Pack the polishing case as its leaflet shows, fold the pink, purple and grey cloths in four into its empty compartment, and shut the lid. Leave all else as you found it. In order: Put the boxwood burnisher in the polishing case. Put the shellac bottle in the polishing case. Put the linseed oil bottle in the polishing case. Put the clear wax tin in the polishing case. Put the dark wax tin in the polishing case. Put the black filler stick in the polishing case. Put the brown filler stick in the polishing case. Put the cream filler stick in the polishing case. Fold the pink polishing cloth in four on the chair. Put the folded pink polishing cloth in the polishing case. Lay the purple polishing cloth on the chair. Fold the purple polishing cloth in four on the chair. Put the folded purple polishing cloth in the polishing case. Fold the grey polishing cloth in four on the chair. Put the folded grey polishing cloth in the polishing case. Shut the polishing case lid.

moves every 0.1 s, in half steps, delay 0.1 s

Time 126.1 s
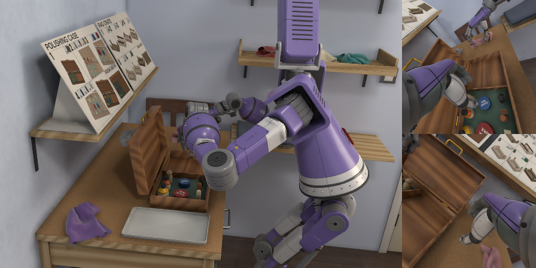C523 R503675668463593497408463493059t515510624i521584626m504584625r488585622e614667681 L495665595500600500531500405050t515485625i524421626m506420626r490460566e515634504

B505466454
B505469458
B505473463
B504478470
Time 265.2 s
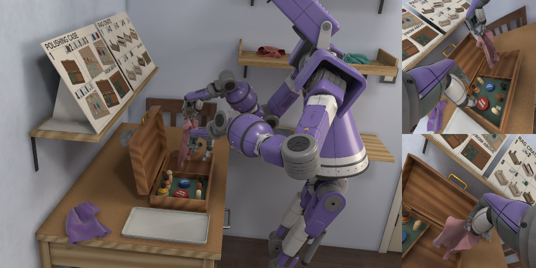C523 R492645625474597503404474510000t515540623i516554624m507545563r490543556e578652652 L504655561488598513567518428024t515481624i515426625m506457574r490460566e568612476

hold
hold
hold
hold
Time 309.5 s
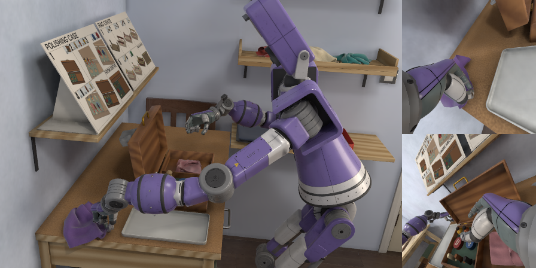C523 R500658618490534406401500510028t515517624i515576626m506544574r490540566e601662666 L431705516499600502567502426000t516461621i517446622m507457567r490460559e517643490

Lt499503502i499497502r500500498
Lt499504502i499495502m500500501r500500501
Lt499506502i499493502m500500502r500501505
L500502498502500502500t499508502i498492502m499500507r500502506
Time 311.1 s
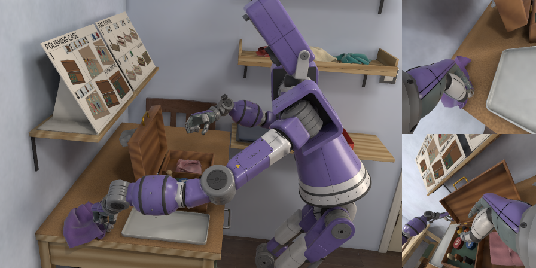C523 R500657618490534406401500510028t515517624i515576626m506544574r490540566e601662666 L431705515497600503567505426000t516459622i516445623m506456566r490459558e518643489

Lr500499498
Lt502485494m500499498
Lr500499499
Li503514494m500499499r500499499
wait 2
Li501514494
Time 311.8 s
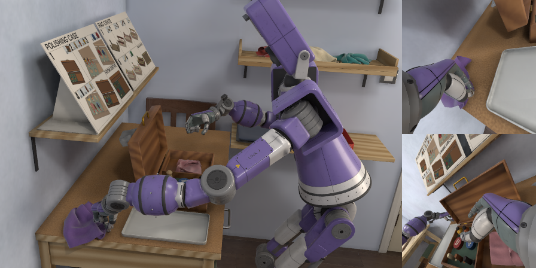C523 R500658618490534406401500510028t515517624i515576626m506544574r490540566e601662666 L431705515497600503567505426000t517460623i518446624m506455563r490457555e518643489

hold
L502500500
L502496498
L504488500
L506478500
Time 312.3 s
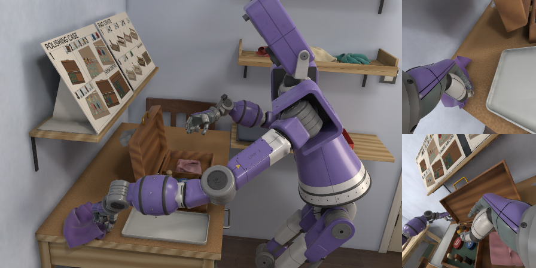C523 R500658618490534406401500510028t515517624i515576626m506544574r490540566e601662666 L431704515497600503567505426000t515459623i516445624m506455563r490457555e519643487

L506476500
L508474500502500500500
L520464502504500502500
L532456500506500506500
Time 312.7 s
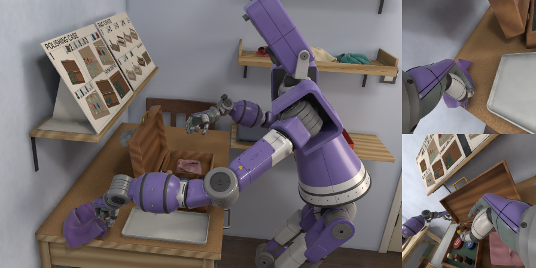C523 R500658618490534406401500510028t515517624i515576626m506544574r490540566e601662666 L433698516496600504567505426000t515459623i516445624m506455563r490457555e522643482

L538450501508500506500
L538450503508500506500
L540448505508500506500
L540448505508500506500e539482453
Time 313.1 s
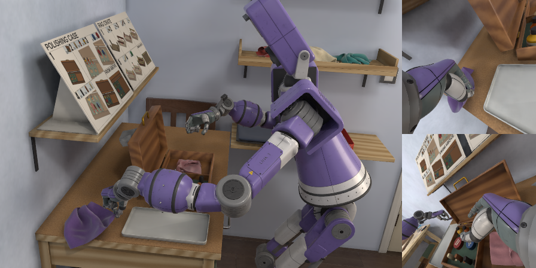C523 R500658618490534406401500510028t515517624i515576626m506544574r490540566e601662666 L441688516491599509567512426000t515459623i516445624m506455563r490457555e531642470

L540448505508500506500
L538450505508502506500
L538446507512502508500
L540440507514500510500
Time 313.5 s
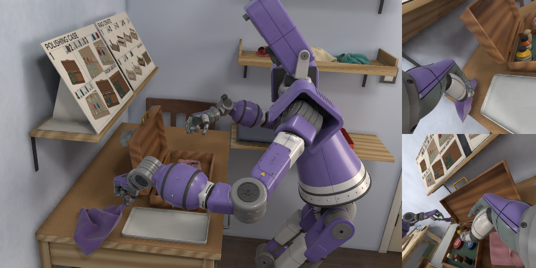C523 R500658618490534406401500510028t515517624i515576626m506544574r490540566e602662666 L449676517486598515565521427000t515459622i516445624m506455563r490457555e539638461

L540440509516500512500
L540438509516500514500
L538438511516500514500
L538438511516502514500
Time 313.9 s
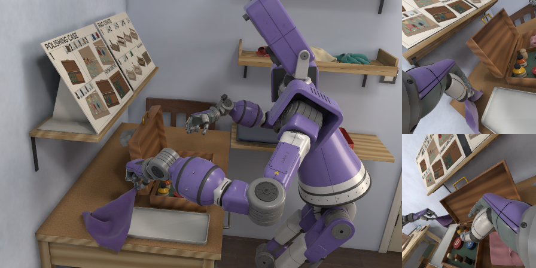C523 R500658618490534406401500510028t515517624i515576626m506544574r490540566e602662666 L458662519476594525563535431000t515459622i516445624m506455563r490457555e548631452

L538436511518502514500
L536438511518500514500e536444471
L532438512516500512500
L528440514514500512500
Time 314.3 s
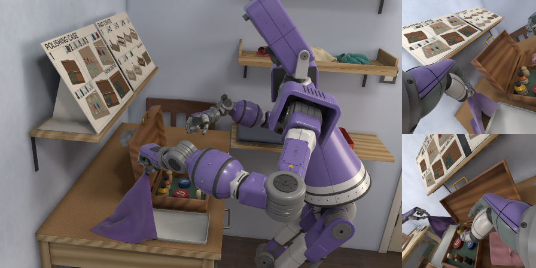C523 R500658618490534406401500510028t515517624i515576626m506544574r490540566e602662666 L466648522466587537558550436000t515459622i516445624m506455563r490457555e556620446

L524440514514500512500
L522442516512502510500e520472490
L520442516512502510500e518514498
L518444512512500510500e518532500
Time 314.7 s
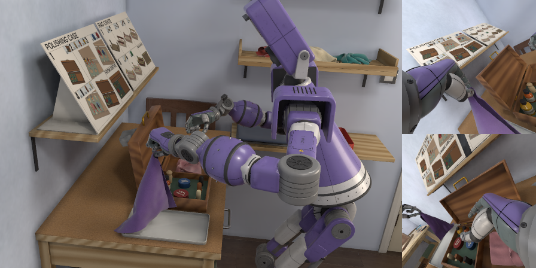C523 R500658618490534406401500510028t515517624i515576626m506544574r490540566e601662666 L471634526459580545553560441000t515459622i516445624m506455563r490457555e561613443

L516442512512500510500
L516448514512500510500
L512460512508500508500
L508476506506500504500
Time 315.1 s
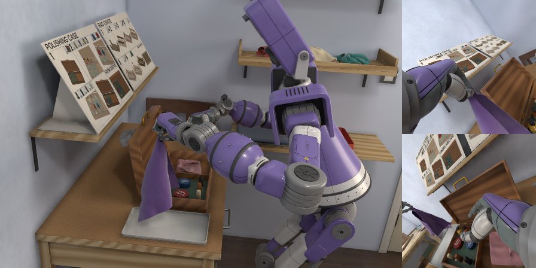C523 R500657618490534406401500510028t515517624i515576626m506544574r490540566e601662666 L474622529454572551549569447000t515459622i516445624m506455563r490457555e563617444

hold
hold
L500500500
hold
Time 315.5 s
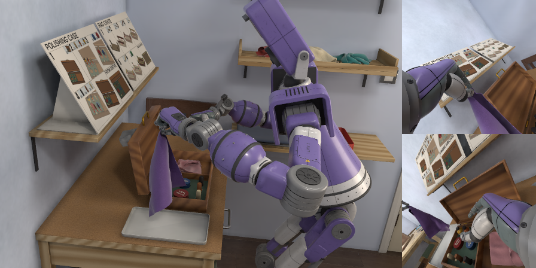C523 R500658618490534406401500510028t515517624i515576626m506544574r490540566e601662666 L475620529453571553548571448000t515459622i516445624m506455563r490457555e563618444

hold
R500496500 L500494500500500502500
R500480500500500502500e500480502 L502478500e500502504
R498460500e500460502 L502460500500500502500e500498508
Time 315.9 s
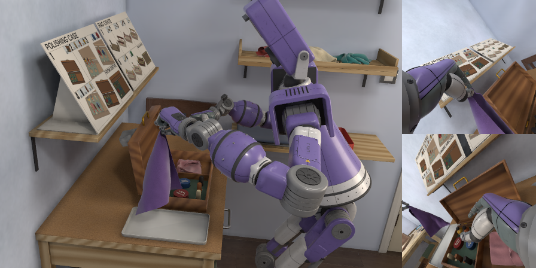C523 R500657618490534406401500510028t515517624i515576626m506544574r490540566e601660667 L475619529452570553547571448000t515459622i516445624m506455563r490457555e563618444

R498446500500500502500e500446502 L502446500500500502500e498486510
R500444500500500502500e500446504 L502444500500500502500e498480510
R502448500e502450502 L502448500e498478510
R502460500e502456496 L502460500e500480512
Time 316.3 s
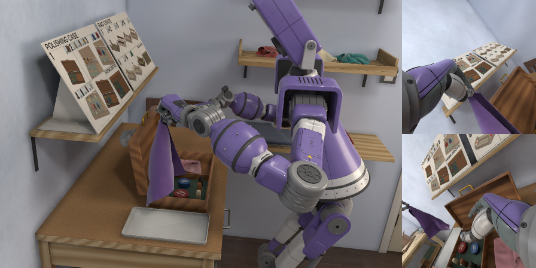C523 R500644618490534406401497510028t515517624i515576626m506544574r490540566e601649667 L475607529451569553546572448000t515459622i516445624m506455563r490457555e563614446

R500470500500500498500e502460492 L500470500e500486514
R500486500500500496500e504466488 L496488500500500496500e500496518
R500504500500500496500e504480492 L494504502498500496500e498506516
Re502496496 Le498506508
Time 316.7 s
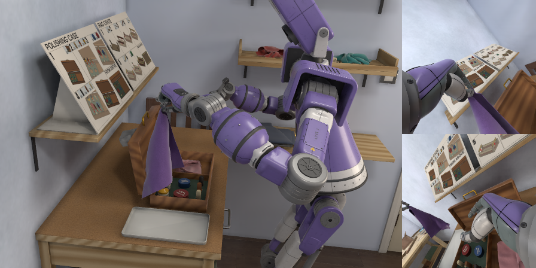C523 R500639618490534406401499510028t515517624i515576626m506544574r490540566e602642665 L475601529452570553546572448000t515459622i516445624m506455563r490457555e563613450

L500506500
L502494498500500500500
hold
R500498500
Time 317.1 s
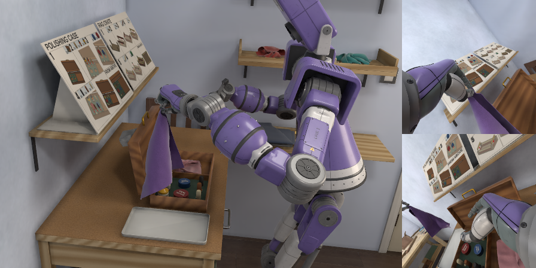C523 R500640618490534406401500510028t515517624i515576626m506544574r490540566e602642665 L475603529453571552547571447000t515459622i516445624m506455563r490457555e563614450

hold
hold
hold
hold
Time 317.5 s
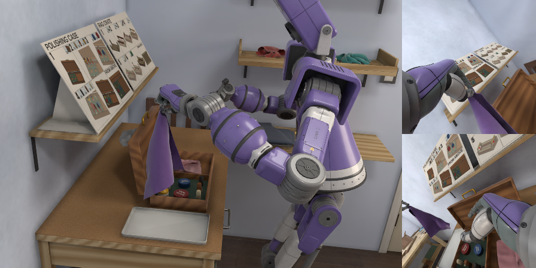C523 R500640618490534406401500510028t515517624i515576626m506544574r490540566e602642665 L474603529453571552547571447000t515459622i516445624m506455563r490457555e563614450

hold
hold
hold
hold
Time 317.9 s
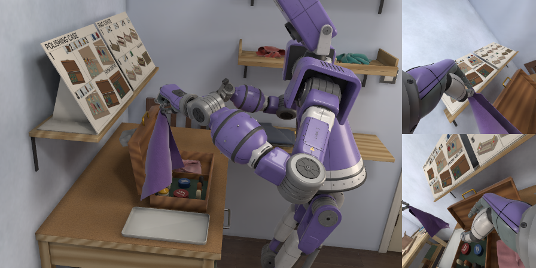C523 R500640618490534406401500510028t515517624i515576626m506544574r490540566e602642665 L474603529453571552547571447000t515459622i516445624m506455563r490457555e563614450

hold
hold
hold
hold
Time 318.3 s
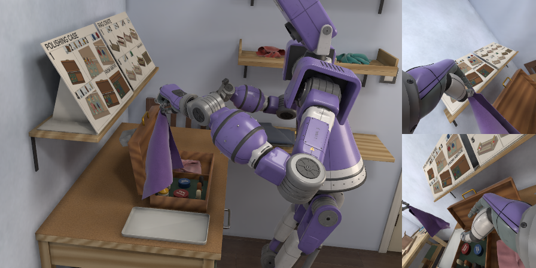C523 R500640618490534406401500510028t515517624i515576626m506544574r490540566e602642665 L474603529453571552547571447000t515459622i516445624m506455563r490457555e563614450

hold
hold
R500502494500504500500 L500500506500498500500
R502504486500508500500t500499500i500501500 L502500512500494500500
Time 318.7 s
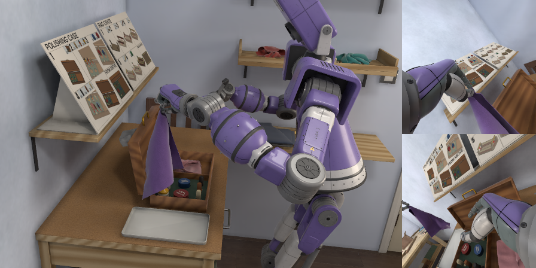C523 R500640617489534407401500511028t515517624i515576626m506544574r490540566e602642665 L474603530453571552548571448000t515459622i516445624m506455563r490457555e562614450

R502508472500514500500 L502500520500492500500
R505514462500520500500 L502498530500488500500
R505514456498524500500 L499498536500486500500
R505514454498524500500t500499500i500501500 L499498536500486500500
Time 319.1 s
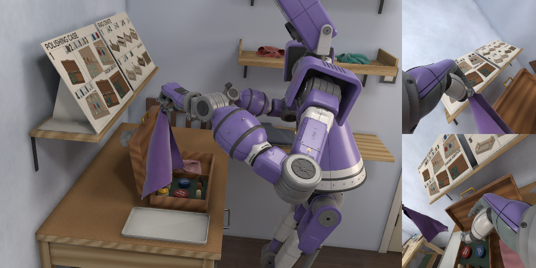C523 R500643610477534409403500525029t515516624i515577626m506544574r490540566e607645661 L475603535449571548552570452000t515459622i516445624m506455563r490457555e559616452

R505514452498524500500 L501498536500486500500
R505514454500526500500 L501498536500486500500
R505514454500526502500 L499500536500486502500
R503516452500526502500t500499500i500501500 L499500536500486502500
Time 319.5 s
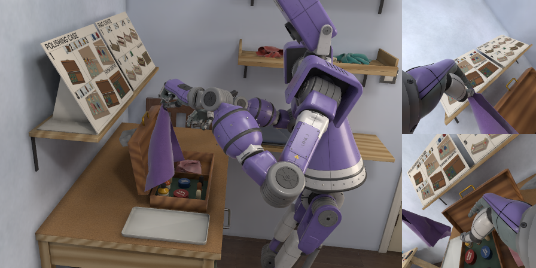C523 R501646600460532414409500542030t515516624i515578626m506544574r490540566e613655644 L475603543444571542557570458000t515459622i516445624m506455563r490457555e553626462

R503516454500524500500 L501498536500486500500
R503516454500524500500e526522390 L501498538500486500500
R503514456500524500500e525512402 L499498536500486500500
R503512458500522500500e525504412 L500498532500486500500
